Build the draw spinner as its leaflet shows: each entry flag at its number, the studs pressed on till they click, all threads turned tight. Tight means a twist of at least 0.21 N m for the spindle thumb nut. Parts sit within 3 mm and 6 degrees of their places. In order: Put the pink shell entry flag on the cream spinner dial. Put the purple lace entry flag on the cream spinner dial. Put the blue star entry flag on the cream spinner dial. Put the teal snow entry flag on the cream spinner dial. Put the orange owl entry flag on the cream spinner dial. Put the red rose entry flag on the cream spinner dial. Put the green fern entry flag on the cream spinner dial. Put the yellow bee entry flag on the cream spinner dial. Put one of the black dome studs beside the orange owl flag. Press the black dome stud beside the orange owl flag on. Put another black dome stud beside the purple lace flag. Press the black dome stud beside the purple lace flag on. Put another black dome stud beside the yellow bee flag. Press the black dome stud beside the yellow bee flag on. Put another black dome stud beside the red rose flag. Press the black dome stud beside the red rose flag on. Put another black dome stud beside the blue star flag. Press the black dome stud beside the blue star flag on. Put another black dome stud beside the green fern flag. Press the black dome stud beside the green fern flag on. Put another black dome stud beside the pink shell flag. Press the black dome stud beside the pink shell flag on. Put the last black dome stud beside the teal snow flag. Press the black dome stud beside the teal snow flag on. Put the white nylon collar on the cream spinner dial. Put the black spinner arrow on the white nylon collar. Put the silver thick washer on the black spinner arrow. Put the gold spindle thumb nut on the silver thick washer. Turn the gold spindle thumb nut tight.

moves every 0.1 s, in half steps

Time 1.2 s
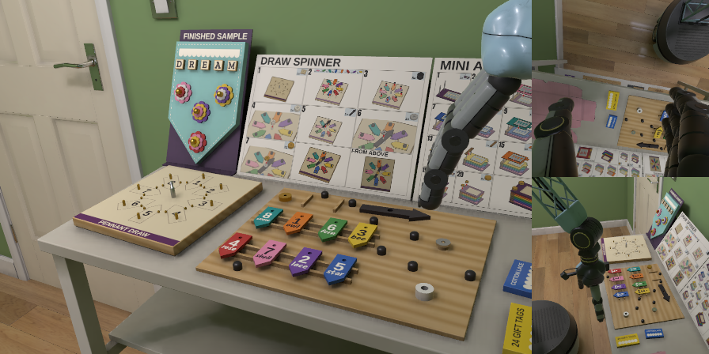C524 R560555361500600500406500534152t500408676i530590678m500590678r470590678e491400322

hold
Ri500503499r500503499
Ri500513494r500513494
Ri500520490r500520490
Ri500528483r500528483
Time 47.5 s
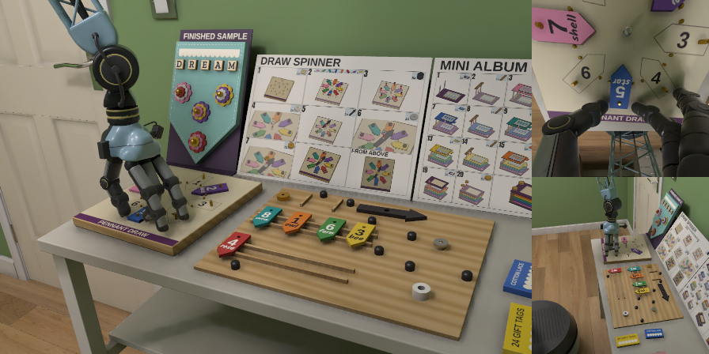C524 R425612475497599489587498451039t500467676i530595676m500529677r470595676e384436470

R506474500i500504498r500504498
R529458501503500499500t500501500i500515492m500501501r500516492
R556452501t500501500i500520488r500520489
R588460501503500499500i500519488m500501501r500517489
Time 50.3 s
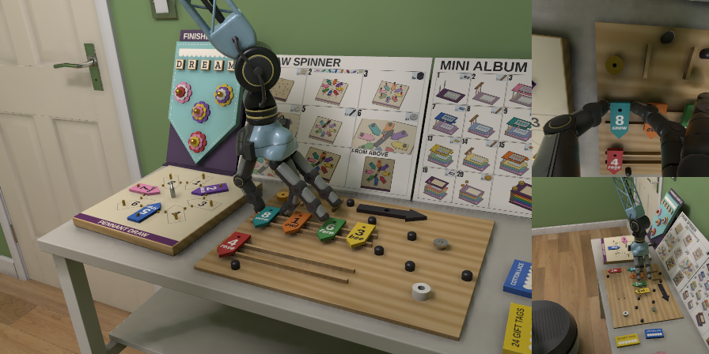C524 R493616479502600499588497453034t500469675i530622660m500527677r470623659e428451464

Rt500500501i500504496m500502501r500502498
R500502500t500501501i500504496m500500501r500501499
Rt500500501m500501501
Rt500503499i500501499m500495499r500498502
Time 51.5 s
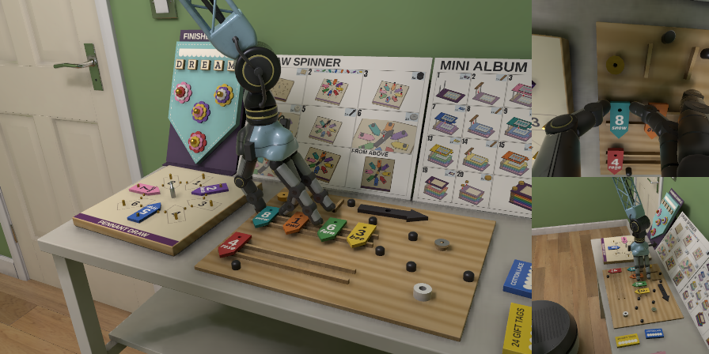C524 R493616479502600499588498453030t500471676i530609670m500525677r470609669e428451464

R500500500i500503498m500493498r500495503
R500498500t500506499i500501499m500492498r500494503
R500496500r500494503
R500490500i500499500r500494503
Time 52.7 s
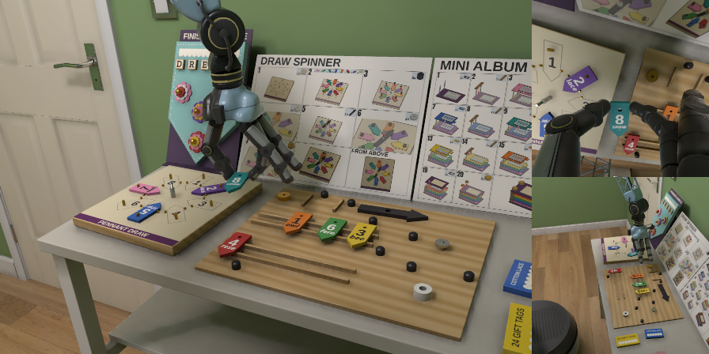C524 R475601492503600499596497473031t500471676i530610669m500525678r470608669e411437467

R407498575499468502500
R407500575499468502500
R405500574500466500500
R407502575500466500500
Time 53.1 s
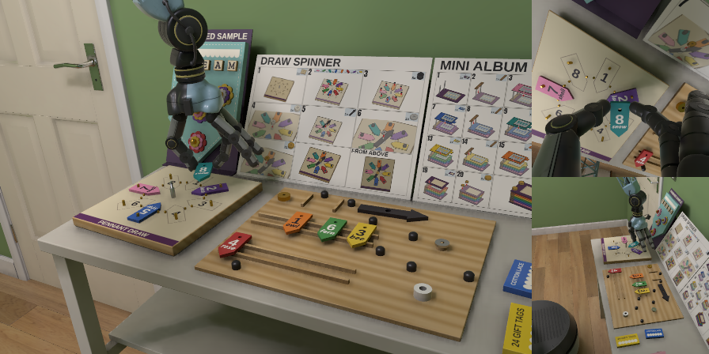C524 R455600508503600500600497497031t500471676i530614666m500525678r470609668e396438470

R407506575500468500500t500504499m500495498e436520509
R412516570502470501500i500501499m500494498r500498501e439528508
R427532556502476501500i500499500r500496503e454538506
R449538540500482500500e473540504
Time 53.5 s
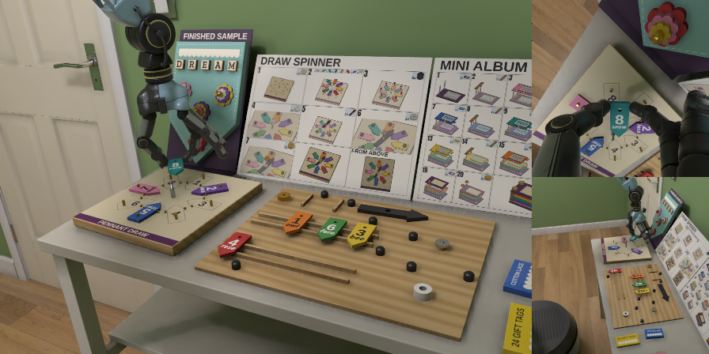C524 R436604523503600500598497519030t500472676i530612667m500525677r470607669e383444472

R474538521500490500500t500505499i500501499m500493499r500496502e494538504
R491528510i500502498m500494499r500495502e501526503
R498514499t500504499m500495499
R500502500502500501500t500502500i500505496m500496499r500501499
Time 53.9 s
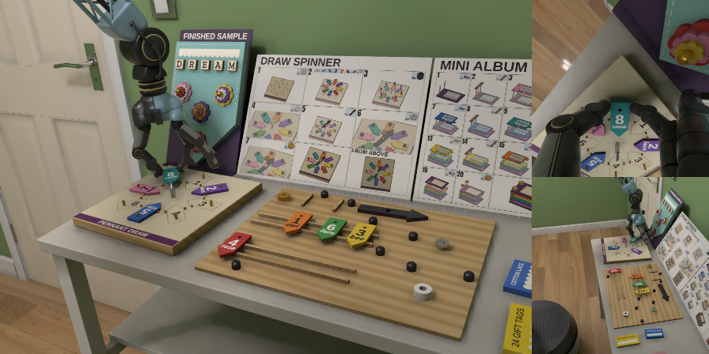C524 R432610526503600500597497524030t500472676i530606671m500525678r470602672e382450472

Ri500508494r500505498
Ri500509493r500506497
Rt500503499i500509493r500505497
hold
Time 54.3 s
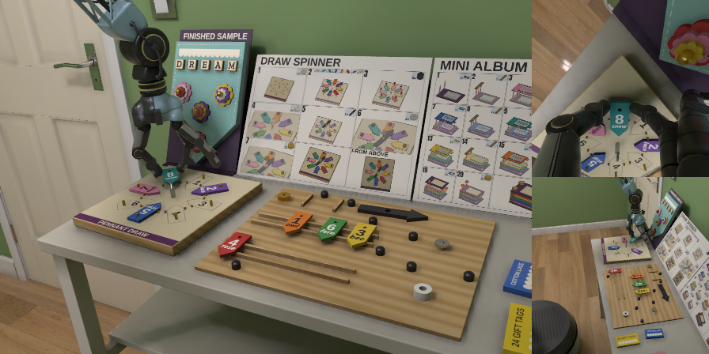C524 R432610526503600501597497524031t500471676i530609669m500525678r470608669e382450472

hold
R500498500500502500500
R500496500500504500500i500507495r500502499
R501498498502502501500
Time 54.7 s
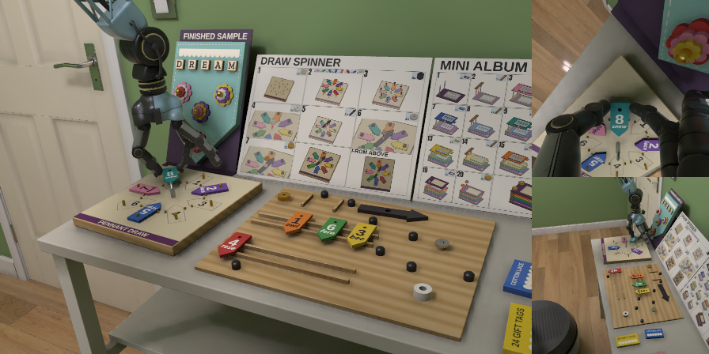C524 R432610526503600501597497522030t500472676i530612667m500525678r470610668e382450472

R501504498506500502500
R501508498
R503508499
R500506500
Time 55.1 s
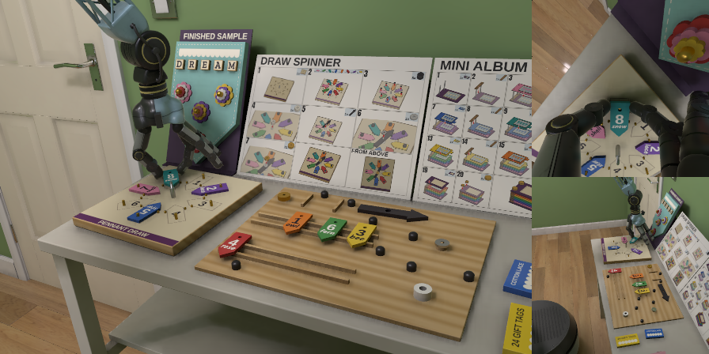C524 R433611526502600503597497522030t500471676i530616664m500525678r470611667e384449472

hold
R500500500
hold
hold
R501502498506500502500
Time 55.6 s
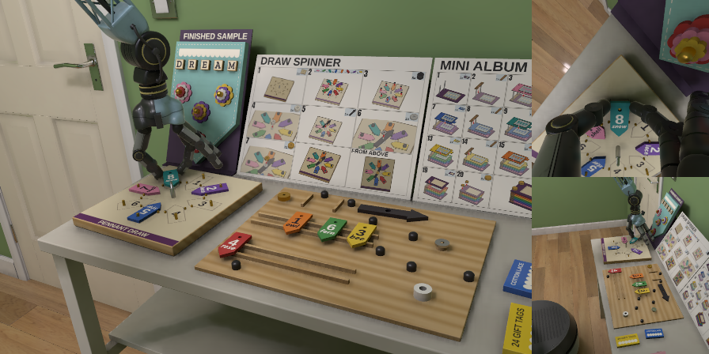C524 R432611526502600503597497522030t500471676i530616664m500525678r470611667e384449472

R501502496512500502500t500502499m500497499
R503500497510502501500t500501500m500499500
Rt500499500m500501500
hold
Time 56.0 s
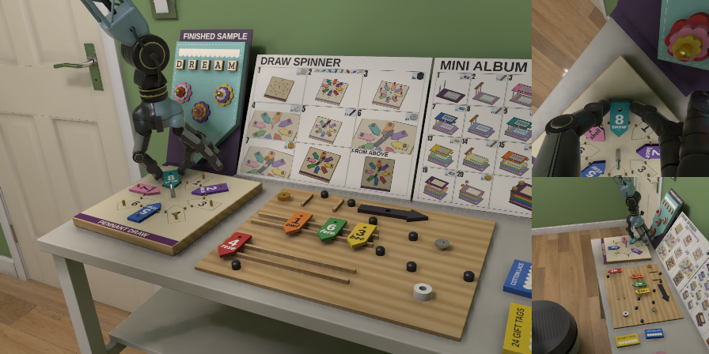C524 R433612525501600509598497521032t500471676i530616664m500526678r470611668e389446472

Rt500499500m500501500
Rt500498500m500501500
Rt500496500m500503500
Rt500495500
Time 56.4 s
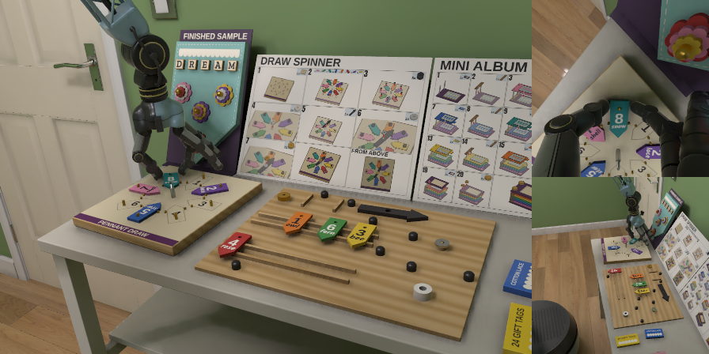C524 R433612525501600509598497521034t500470676i530616664m500527678r470611668e389446472

Rt500495500m500503500
Rt500496500
hold
Rt500499500
R500496500t500501500
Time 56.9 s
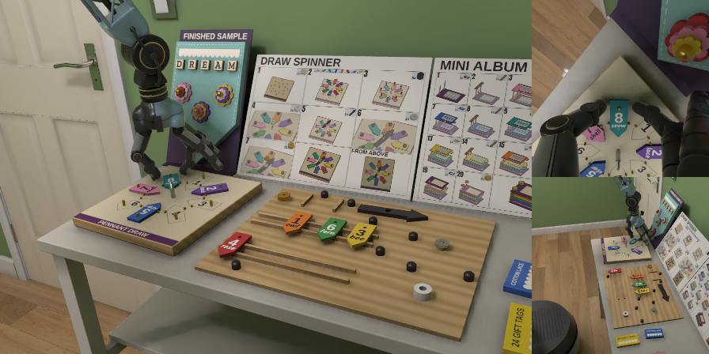C524 R433612525501600509598497521043t500465676i530616664m500531678r470611668e389446472

R501484498500498500500t500501500
R506470494500492500500t500502500i500503497r500505497
R528456479500476500500i500506495r500509493
R550452463498456499500i500505496r500510492
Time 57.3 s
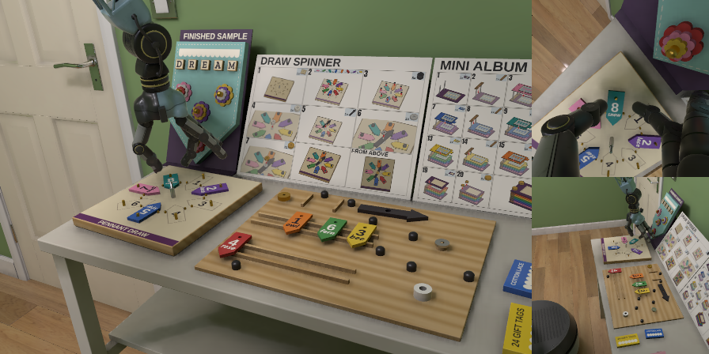C524 R436604523500600509594497534041t500466676i530618663m500531678r470617663e393439471

R568460451496440499500r500508493
R577476443496428499500i500505495r500506496e596464476
R583490438496422499500e606476471
R588496434496418499500i500504496r500502499e609486468
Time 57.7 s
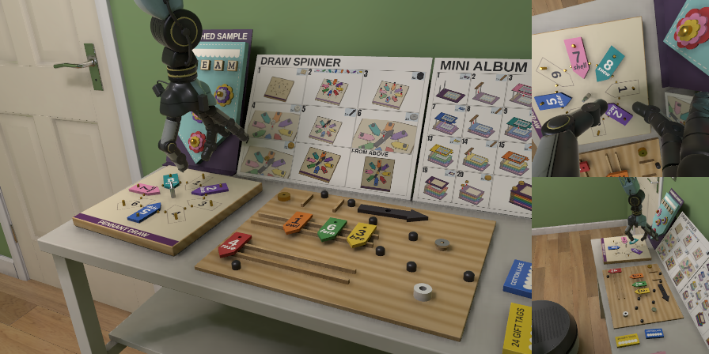C524 R453600510497600506563497578041t500467676i530620661m500531678r470624657e413430465

R594498431498416499500e609488462
R594498431499414497500i500505496e608492457
R594500429499414496500i500505496
R594500429499414496500
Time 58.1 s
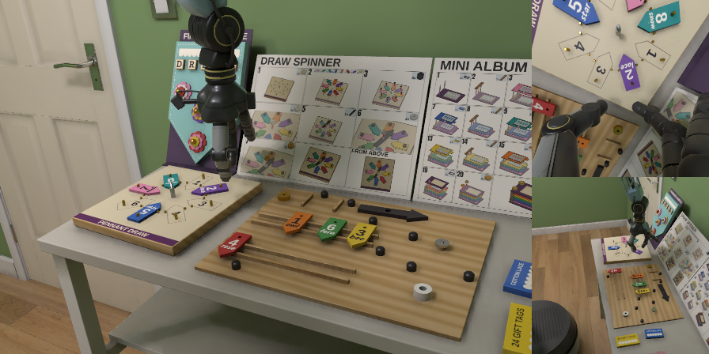C524 R473600496496600503502497600041t500467676i530624658m500531678r470624658e436428456

R594500429499412497500
R594500431499412497500
R594504429501414496500
R592510429501414496500
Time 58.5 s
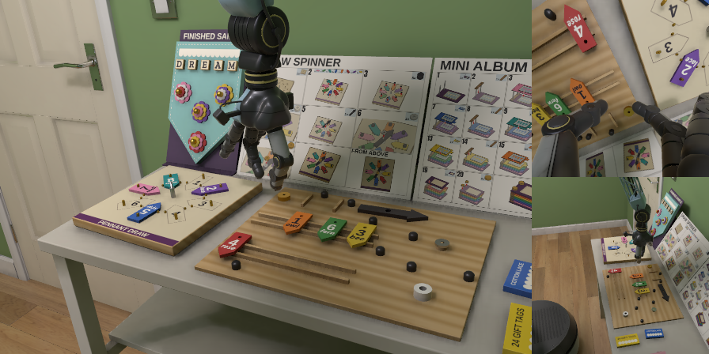C524 R491600483497600501447497585041t500467676i530624658m500531678r470624658e458428443

R583522437501422496500
R569538449501436498500
R545544466501458498500
R524538485501480498500
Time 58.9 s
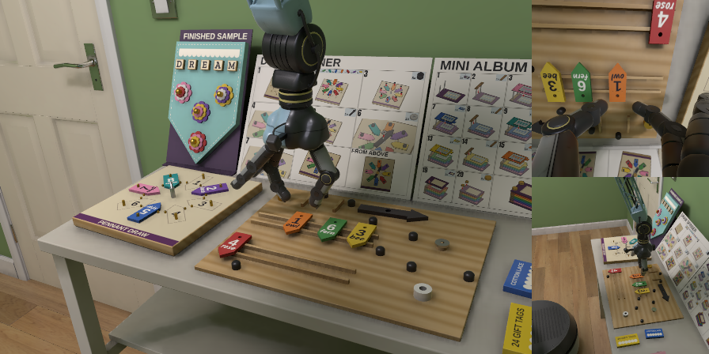C524 R507608471497600501413497549041t500467676i530624658m500531678r470624658e473435431

R506524496500494500500
R501510498500498500500
hold
hold
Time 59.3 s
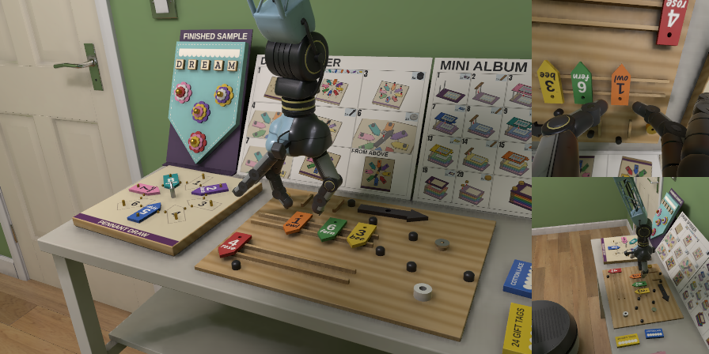C524 R507610471497600501412497547041t500467676i530624658m500531678r470624658e474438430

hold
hold
R500506500
R500514500e496512507
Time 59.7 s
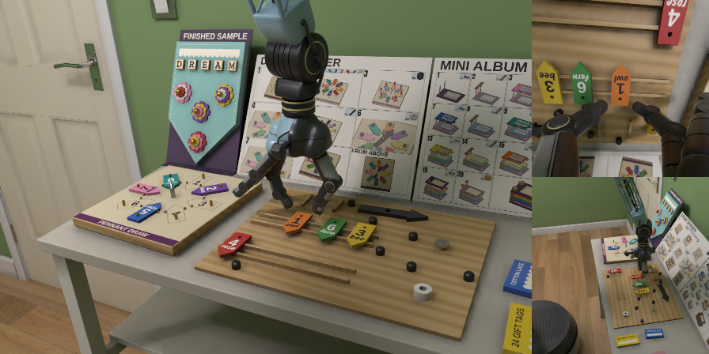C524 R507611471497600501412497547041t500467676i530624658m500531678r470624658e474438430

R500520500
R500522500t500501500i500501499m500498500
R500520500m500497499
R500514500t500504499i500498501m500493498r500498502
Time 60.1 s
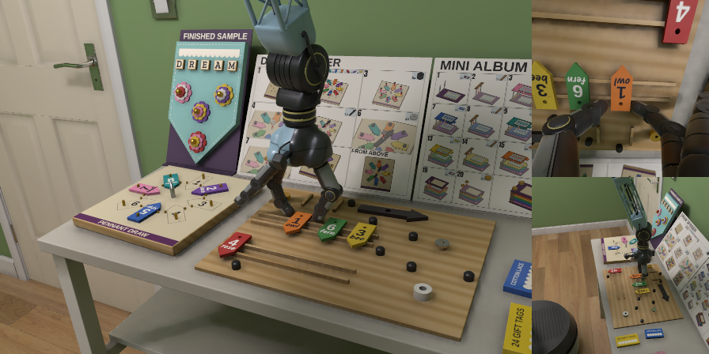C524 R507616471497600501412497547038t500467676i530623659m500529678r470624658e474442431

R500506500t500502500i500502498m500499500r500501499
Rt500502500i500502498m500497500r500500499
Rt500503500i500501499m500497500r500497502
Ri500497502m500495499r500495504
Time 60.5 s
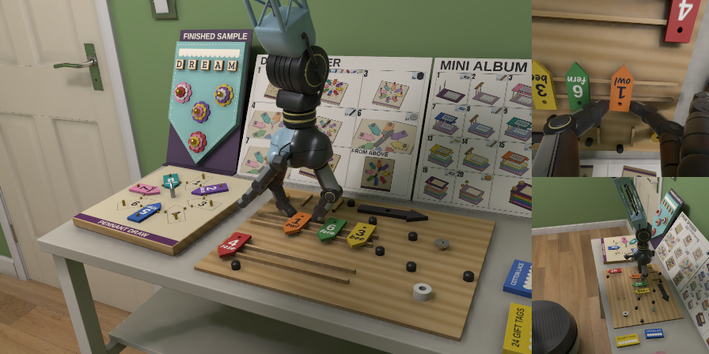C524 R508616471498600501412498547032t500469675i530619662m500525678r470618663e474443431

Rt500504500i500496503m500495499r500497503
Ri500498502r500499501
Rt500504499
Ri500501499m500495499r500499501
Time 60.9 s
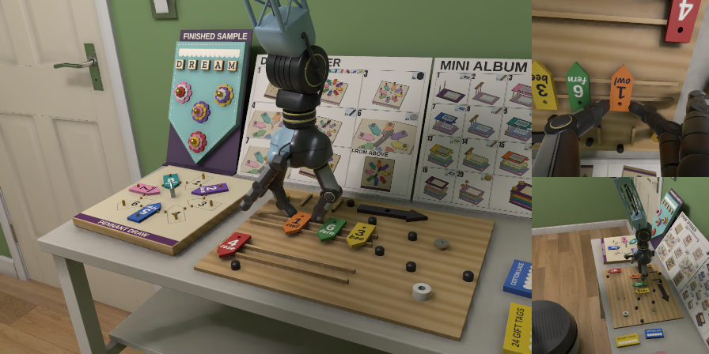C524 R508616471498600501412498547031t500470676i530614666m500524678r470615665e474443431

Rt500504499
Ri500499501
Ri500497502
hold
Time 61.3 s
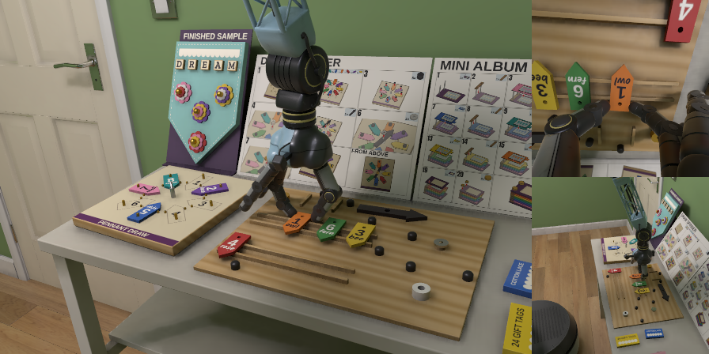C524 R507616471498600501412498547030t500471675i530612667m500524678r470614666e474443431

Rt500505499i500499501m500493498r500499501
R500500500i500497502m500492498r500497502
R500498500t500506499i500496503r500496503
R500496500t500504499i500497502m500494498
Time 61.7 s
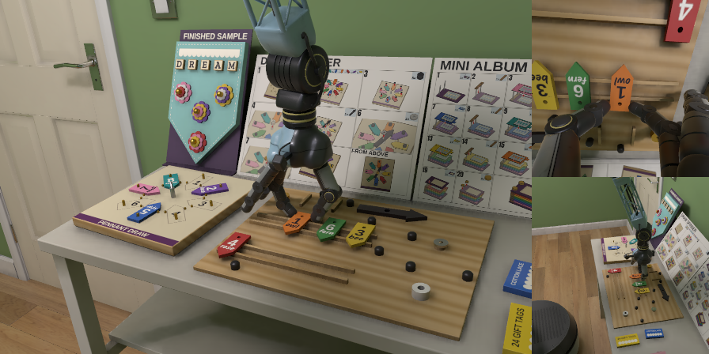C524 R507616471498600501412498547030t500471676i530609670m500524678r470610669e474443431

R500490500t500502499i500501499m500497499r500502499
R499478502i500505496r500504497
R493462508500502500500i500508494m500496499r500505496
R476442522t500503500r500505496
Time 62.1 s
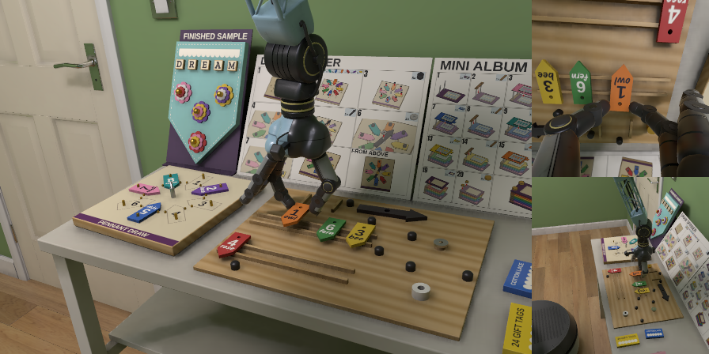C524 R506610472498600501412497548031t500470675i530609670m500524678r470611668e474438431

R455434542
R430448568500502500500
R414468586i500506495r500505496
R407486594500502500500
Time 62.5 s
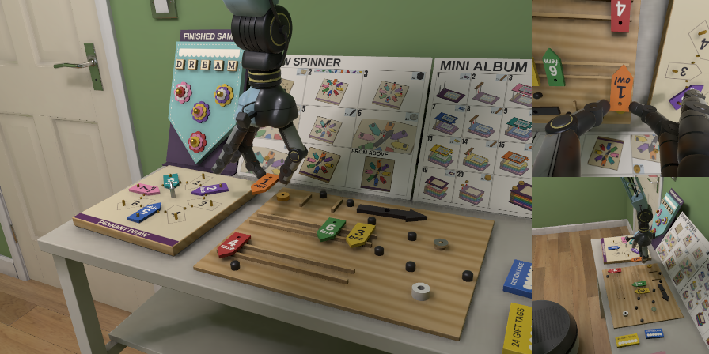C524 R493600484498600501413497549031t500471676i530610669m500524678r470611668e463429439

R403496593500504500500e418502566
R403500593
R404502595500502500500t500504499i500505496m500495499
R405506593500502500500i500504497m500494498r500504497
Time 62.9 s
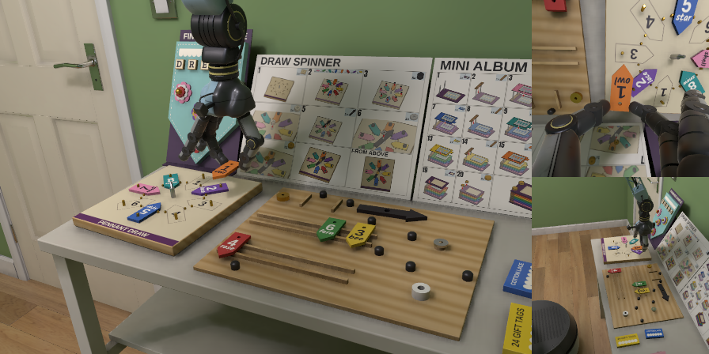C524 R470600507498600501414498551030t500471676i530610669m500524678r470611668e445431452

R409510588t500505499i500503498m500493498r500502498
R420524577502502501500t500505498i500502499m500492497r500501499
R439536560t500506498i500500499r500499500
R466538533i500498501m500492498
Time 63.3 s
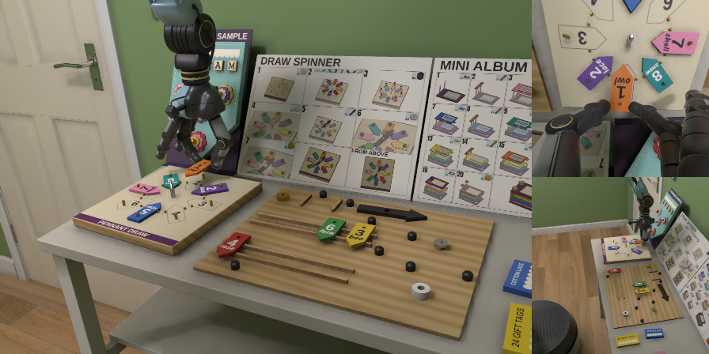C524 R454606522498600501415498552030t500471676i530610668m500524677r470606671e432439461

R487532513t500505499i500496503r500501499
R497516501t500504499i500493504m500494499r500504497
R500504500t500502499i500497502m500496499r500507495
Ri500503498r500510493
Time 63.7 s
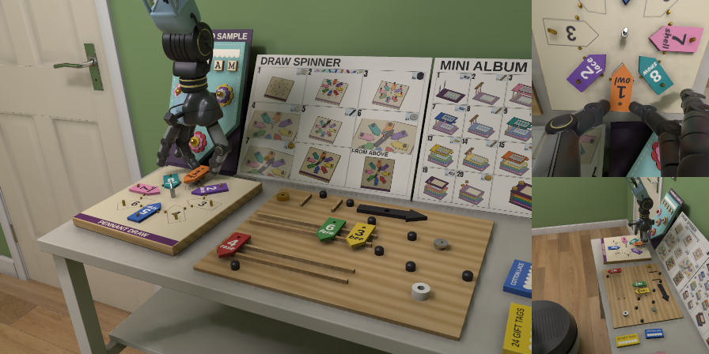C524 R453609523498600502415497552030t500471676i530606671m500525678r470605672e431443462

Ri500503497r500511493
Ri500504497r500510493
hold
Ri500501499
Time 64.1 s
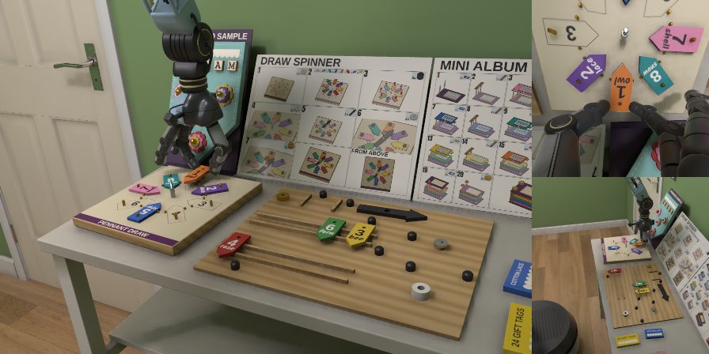C524 R453609523498600502415497552031t500471675i530610668m500524678r470615665e431443462

hold
hold
R497502501501496498500
R496504501503492497500
R496506501506494496500
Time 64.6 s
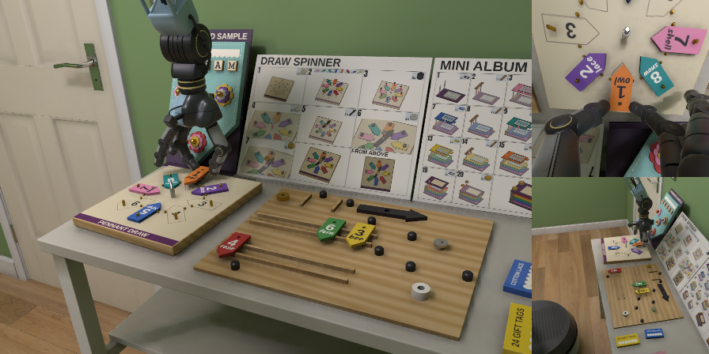C524 R453610523499600503413498549031t500471675i530609668m500524678r470616665e430443462

R498506499508498496500
R498508499
R501508498500500500500
R500506500
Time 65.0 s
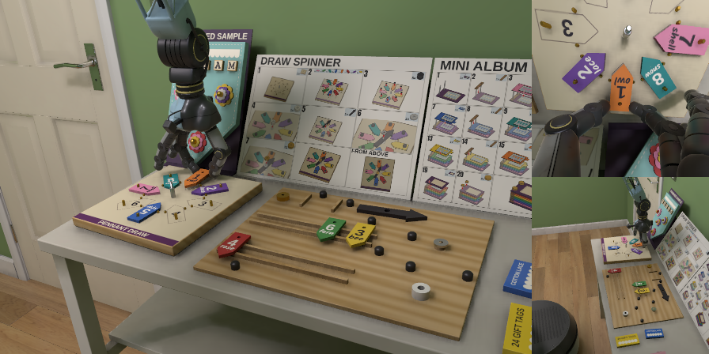C524 R453612523501600505413498548031t500471675i530609668m500524678r470616665e430443462

hold
hold
hold
hold
